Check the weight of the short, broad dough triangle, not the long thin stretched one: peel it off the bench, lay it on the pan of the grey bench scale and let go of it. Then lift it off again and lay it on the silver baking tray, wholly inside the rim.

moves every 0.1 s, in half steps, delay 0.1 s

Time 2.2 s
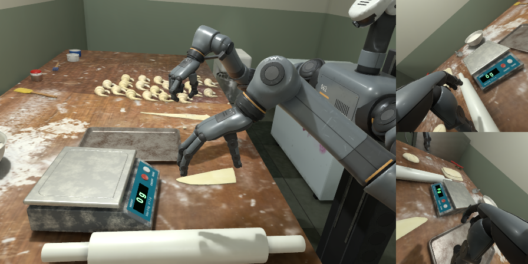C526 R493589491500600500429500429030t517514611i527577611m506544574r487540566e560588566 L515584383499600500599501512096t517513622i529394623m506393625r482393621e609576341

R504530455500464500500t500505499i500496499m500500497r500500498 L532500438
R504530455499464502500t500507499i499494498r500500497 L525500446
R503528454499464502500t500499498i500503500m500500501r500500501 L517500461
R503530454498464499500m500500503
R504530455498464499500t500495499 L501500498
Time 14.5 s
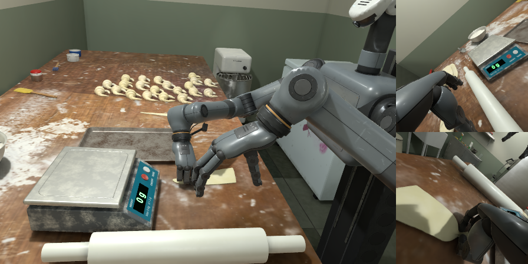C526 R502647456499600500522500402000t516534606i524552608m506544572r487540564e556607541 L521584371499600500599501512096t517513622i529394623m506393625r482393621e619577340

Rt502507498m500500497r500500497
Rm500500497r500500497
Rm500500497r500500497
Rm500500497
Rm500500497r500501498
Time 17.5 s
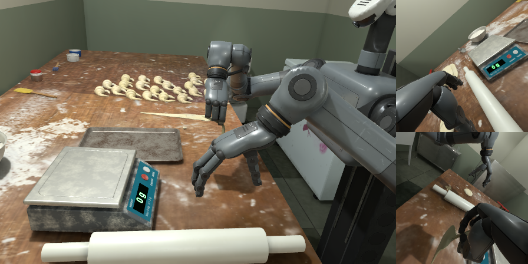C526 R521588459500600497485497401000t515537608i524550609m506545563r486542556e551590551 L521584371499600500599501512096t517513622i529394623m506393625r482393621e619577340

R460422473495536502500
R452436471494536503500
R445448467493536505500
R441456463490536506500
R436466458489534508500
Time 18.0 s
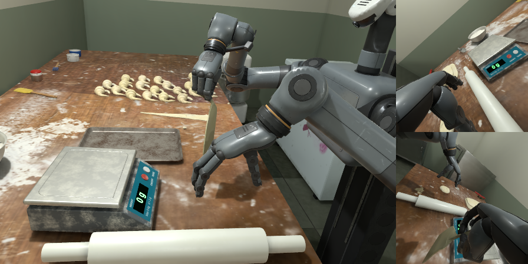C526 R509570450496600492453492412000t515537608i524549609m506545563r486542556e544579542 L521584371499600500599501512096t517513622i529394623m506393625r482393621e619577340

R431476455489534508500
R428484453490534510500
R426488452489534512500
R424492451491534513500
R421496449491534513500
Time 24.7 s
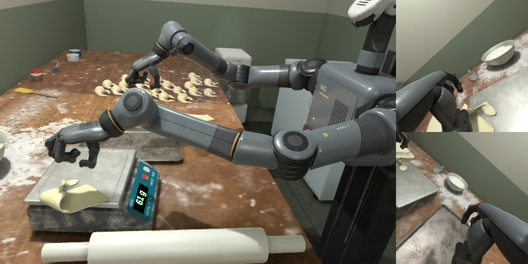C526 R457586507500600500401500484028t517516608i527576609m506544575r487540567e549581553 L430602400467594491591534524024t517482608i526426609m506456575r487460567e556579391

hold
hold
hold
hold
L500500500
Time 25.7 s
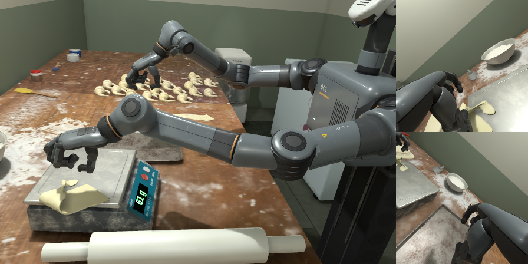C526 R457586507500600500401500484028t517516608i527576609m506544575r487540567e549581554 L430602400467594492591534524024t517482608i526426609m506456575r487460567e556579392

L496514500t500498500i500502500
L490528501t500495500i500505500
L487534502
L487534502i500504500
L488534500t500498500
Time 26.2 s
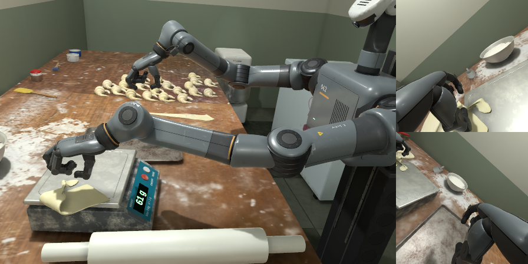C526 R457586507500600500401500484028t517516608i527576609m506544575r487540567e549581554 L427609400467594492591534524017t517477608i526431609m506456575r487460567e555580397

L488534498t500501500i500501500
L488532498t500500499i500503499r500500499
L492524498t500499500i500500501
L496512500t500498500i500502500
Li500499500
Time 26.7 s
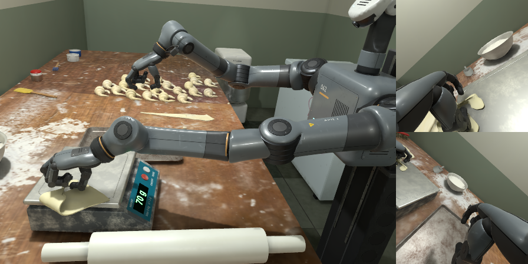C526 R457586507500600500401500484028t517516608i527576609m506544575r487540567e549581553 L425616400467594492591534524015t517476608i526433609m506456575r487460566e553578408

Li500499500r500500501
hold
hold
hold
L500504500t500498500i500502500
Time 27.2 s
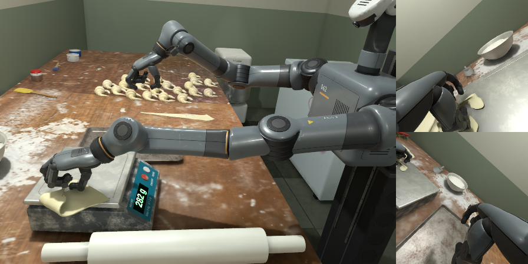C526 R457586507500600500401500484028t517516608i527576609m506544575r487540567e549581553 L425616400467594492591534524015t517475607i526432609m506456575r487460567e553577409

Lt500495500i500505500
L498506499
L498508499i499505500
L500510500t500498500i499505500
L498510499t500498500i499505500e500500512
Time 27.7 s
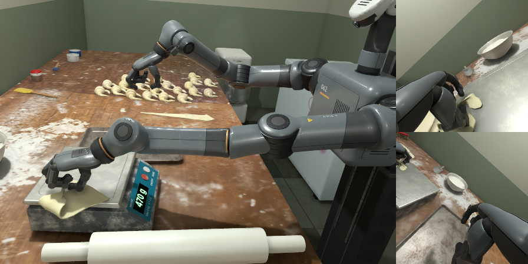C526 R458586508500600500401500484028t517516608i527576609m506544575r487540567e549581553 L425617400467594492591534524007t517471607i525439609m506456575r487460567e553577410

Lt500498500i499505500e499500502
L496508498t500497500i499505500e501506485
Lt501497500i500505500e502506483
L499508497t501496500i500505499
Lt501496500i500505499
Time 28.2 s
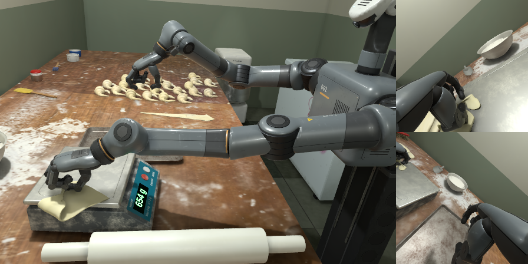C526 R457586507500600500401500484028t517516608i527576609m506544575r487540567e549581554 L425618400467594492591534524000t517467607i525446609m506456575r487460567e553577408

Lt500496500i499505499
Lt500495500
Lt500495500i499505499
L498506499t501495500i500501500
Lt501498499i500502498
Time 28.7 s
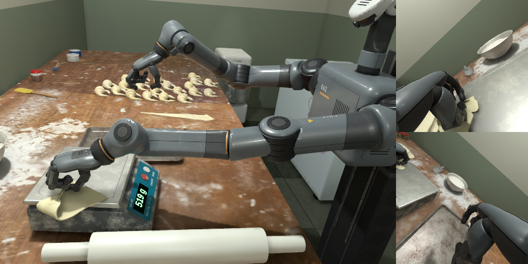C526 R457586507500600500401500484028t517516608i527576609m506544575r487540567e549581554 L425618400467594492591534524000t517463608i524449610m506456575r487460567e553578408

Lt501495497i499506496m500500499r500500498
Lt501493496i499509494m500500497r500500497
Lt502492496i499509494
Lm500500497r500500497
Lm500500497r500500497
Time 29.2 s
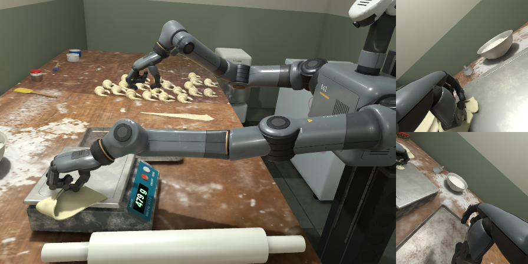C526 R457586507500600500401500484028t517516608i527576609m506544575r487540567e549581553 L425618400467594492591534524000t516462607i524450609m506456572r487460564e553578408

Lm500500497r500500497
Lm500500497r500500497
L500498500m500500497r500500497
L500490500m500500497
L500484500m500500497r500499498
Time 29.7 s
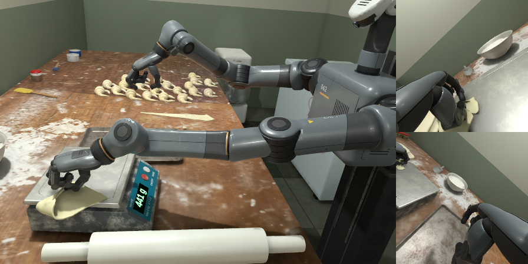C526 R457586507500600500401500484028t517516608i527576609m506544575r487540567e549581553 L425617400467594491591534524000t516462607i524450609m506456567r487460559e553578406

L502480501m500500497r500499498
L504480502m500499498
L505478503r500499499
L505476503501500498500m500499499
L507476504500500496500r500499499
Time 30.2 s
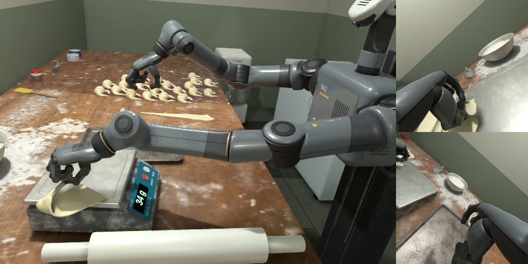C526 R457586507500600500401500484028t517516608i527576609m506544575r487540567e549581553 L426612400467594492591534524000t516462607i524450609m506455564r487458557e554577400

L509472505r500499499
L509470505501500498500
L510472503501500498500
L510476503
L504486500499500497500
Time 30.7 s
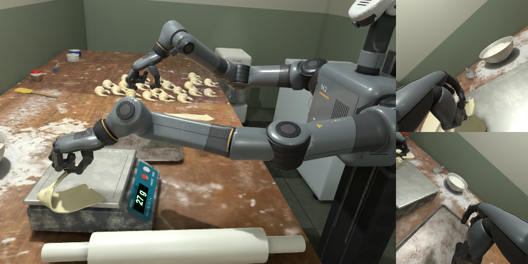C526 R457586507500600500401500484028t517516608i527576609m506544575r487540567e549581554 L428604401469595492592532524000t516462607i524450609m506455563r486457556e555575396

hold
hold
hold
L506488501
L511476501501502498500
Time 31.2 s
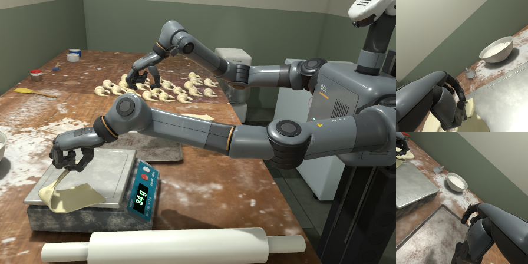C526 R457586507500600500401500484028t517516608i527576609m506544575r487540567e549581554 L429603402470595492592531524000t516462607i524450609m506455563r486457556e555575395

L515468501
L519460503502502496500
L522452505502502496500
L525444505500504496500
L527442506501504494500
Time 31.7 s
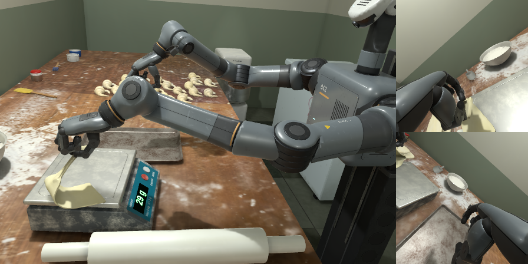C526 R457586507500600500401500484028t517516608i527576609m506544575r487540567e549581553 L434592403473596493593528522000t516462607i524451609m506455563r486457556e556572389

L526440507501504494500
L526440507501504494500t502493497i500506496
L524442506501504494500
L521442507502502492500
L520446509502504492500i500505497
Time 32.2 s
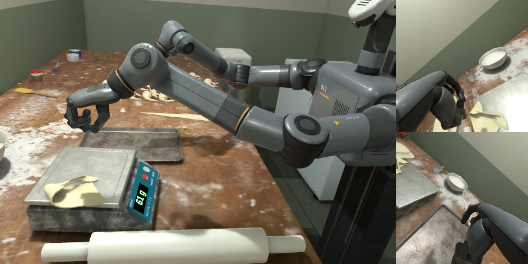C526 R457586507500600500401500484028t517516608i527576609m506544575r487540567e549581553 L441576405478598496596522519000t516460606i524452608m506455563r486457556e557565386

L518452508501504494500
L517458507500502496500
L513464505500502496500t502496499i500503498m500500499r500499499
L511472504500502496500t501500500i500499500r500499500
Lm500501502r500501502
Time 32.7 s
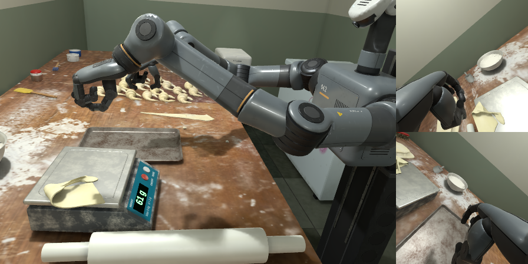C526 R457586507500600500401500484028t517516608i527576609m506544575r487540567e549581553 L445565406483598497597518517000t516460607i524451608m506455562r486456556e556560387

L502496501t501500500m500501504r500502504
Lm500501505
Lr500501503
Lm500500502
hold
Lm500500501
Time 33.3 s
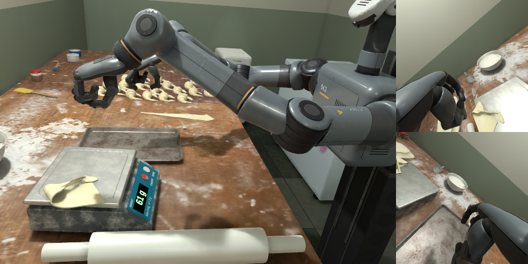C526 R457586507500600500401500484028t517516608i527576609m506544575r487540567e549581553 L445565407483598497597517517000t516461607i524450608m506456568r487459561e556559387

L501498498
hold
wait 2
L498516504501500498500t501502500i500498500m500500501r500500501
L494536506t500511503i501487503m500500503r500501503
L492556507500502496500t501520503i502477503m500500505r500501505
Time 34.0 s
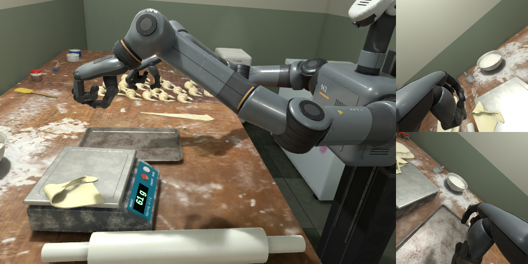C526 R457586507500600500401500484028t517516608i527576609m506544575r487540567e549581553 L445567407484599497597517517000t516462607i524449608m506456569r487459561e556561387

L488568509501502494500t500523501i502475501m500500505r500501505
L487578511502500492500t501516500
L487584511502500492500i501492499e497522514
L486586513502502492500
L485584510501502494500
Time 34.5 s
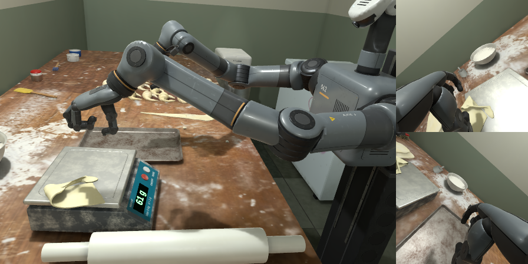C526 R457586507500600500401500484028t517516608i527576609m506544575r487540567e549581554 L442587410490600499598510516031t517486609i527422610m506456575r487460567e555567392

L485582510499502493500
L488580509499500493500
L489574508501500494500
L490568506
L491554504501500498500
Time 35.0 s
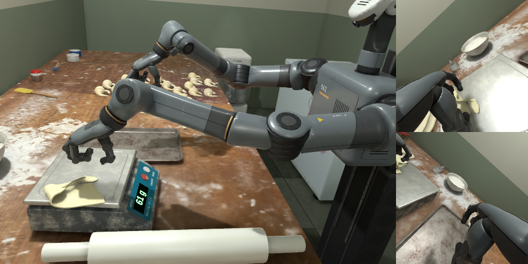C526 R457586507500600500401500484028t517516608i527576609m506544575r487540567e549581554 L438609412497600499599503515031t517486609i527421610m506456575r487460567e553572402

L494542503501500498500
L496522503
hold
hold
hold
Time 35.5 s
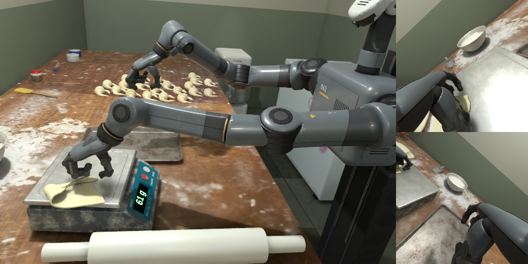C526 R457586507500600500401500484028t517516608i527576609m506544575r487540567e549581554 L437617413498600500599502515031t517486609i527421610m506456575r487460567e552572408

L500504500500496500500
L500510500500494500500
L500510500500494500500
L501510498500494500500
L501510498499494502500
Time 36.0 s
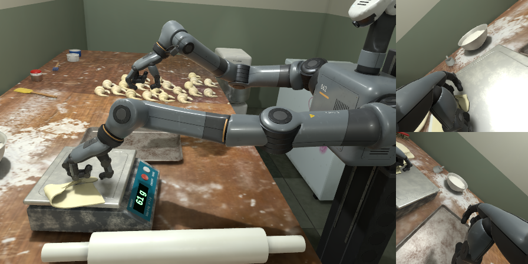C526 R457586507500600500401500484028t517516608i527576609m506544575r487540567e549581554 L437619412498600500598502519031t517486609i527421610m506456575r487460567e552573409

L501510498499494502500
L501506498
hold
hold
Lt500497499i500503499
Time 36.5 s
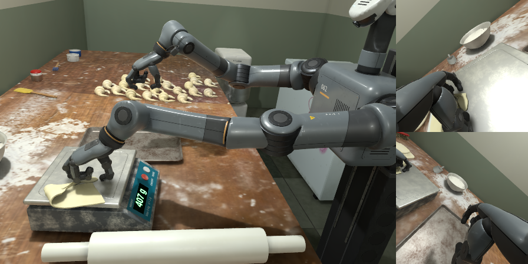C526 R457586507500600500401500484028t517516608i527576609m506544575r487540567e549581554 L437619412497600499597503522031t517486609i527421610m506456575r487460567e553574408

Lt500495499i500505499
L498506499
Lt500495500i500505500
Lt500496500i500505500
Li500505500
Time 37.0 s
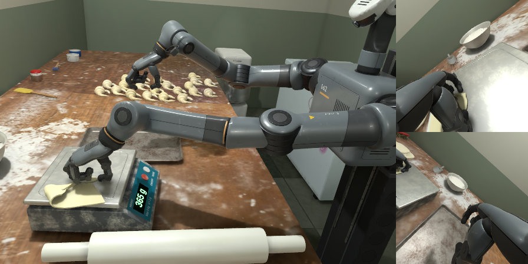C526 R457586507500600500401500484028t517516608i527576609m506544575r487540567e549581554 L437620412497600500597503522023t517481608i526427609m506456575r487460567e553574409

Lt500497500i500506500
Li500506499
Lt500497500i500506499
Lt500496500i500506499
Lt500496500
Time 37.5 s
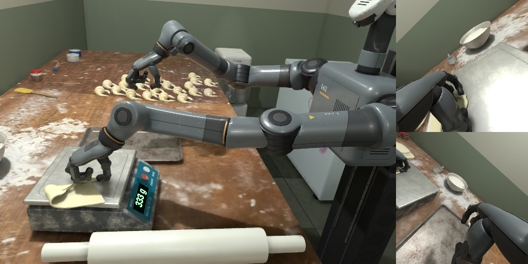C526 R457586507500600500401500484028t517516608i527576609m506544575r487540567e549581554 L437620412497600499597503522016t517478608i526434609m506456575r487460567e553574409

Lt500496500i500505500
Lt500496500i500505500
Lt500495500i500505500
Lt500495500i499506499
Lt501498499i500503498
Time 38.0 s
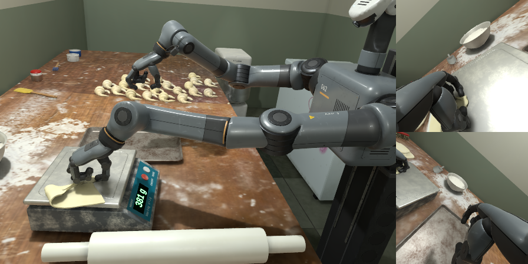C526 R457586507500600500401500484028t517516608i527576609m506544575r487540567e549581554 L437620412497600499597503522010t517474608i525439610m506456575r487460567e553574409

Lt501495498i500506497m500500498r500499498
Lt501492497i499508496m500500497r500500497
Lt501492498m500500497
L501504498t501493498m500500497r500500497
Lt501493498i500505498m500500497r500500497
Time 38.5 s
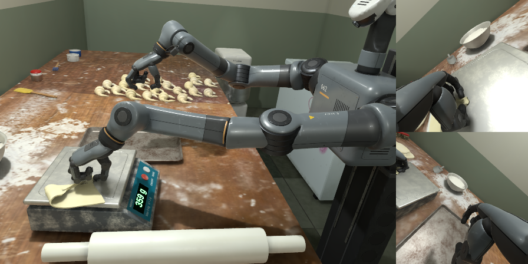C526 R457586507500600500401500484028t517516608i527576609m506544575r487540567e549581554 L437620412497600499597503522003t517470607i525445607m506456572r487460564e553574409

Lt501493498m500500497r500500497
Li500505499m500500497r500500497
Lt501494498m500500497
Lt501493498i500505499m500500497r500499497
Lm500500497
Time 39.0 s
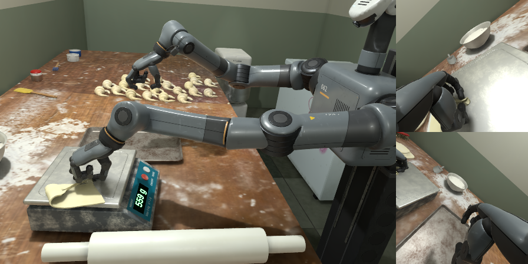C526 R457586507500600500401500484028t517516608i527576609m506544575r487540567e549581554 L437620412497600499597503522000t517468606i525447606m506456567r487460559e553574408

Lr500499498
Lt502493498i500505498m500499498r500499499
Lr500499499
Lr500499499
hold
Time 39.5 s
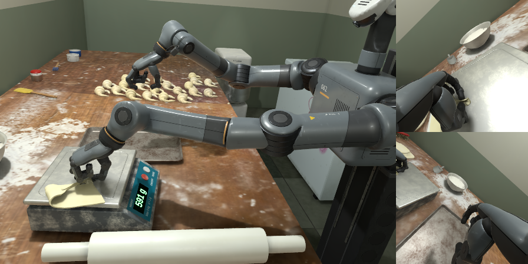C526 R457586507500600500401500484028t517516608i527576609m506544575r487540567e549581554 L437620412497600499597503522000t517466606i524448607m506455564r487458557e553574408

hold
hold
Li499505498
hold
Lt501493498
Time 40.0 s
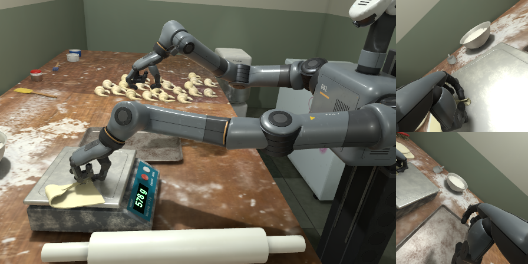C526 R457586507500600500401500484028t517516608i527576609m506544575r487540567e549581554 L437620412497600499597503522000t517466606i524448607m506455564r486457556e553574408

hold
Li500506498
hold
hold
Lt502493498
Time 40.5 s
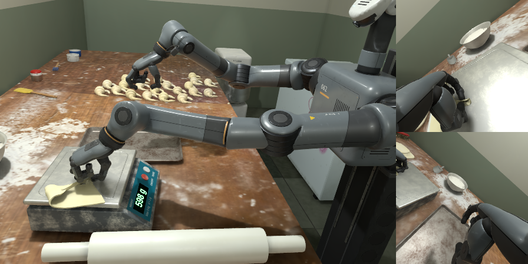C526 R457586507500600500401500484028t517516608i527576609m506544575r487540567e549581554 L437620412497600499597503522000t516466606i524449607m506455564r486457556e553574408

hold
hold
Li499506497
Lt502493498
hold
